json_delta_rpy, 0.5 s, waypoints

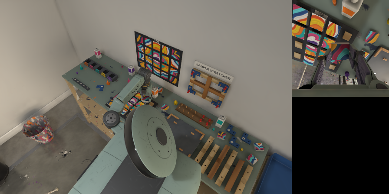R 620 340 122, 0 0 -100, 27 -96 0, 49. Base. Camera -84 -145 1162, 52 36 -77, 53 -85 -4

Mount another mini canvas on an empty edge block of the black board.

{"arm": {"position": {"x": -70.0, "y": 108.7, "z": -20.5}, "rotation": {"roll": 0.0, "pitch": 0.1, "yaw": 34.0}, "grip": 0.35}, "base": {"forward": 0.0, "left": 0.3, "turn_left": 0.0}}
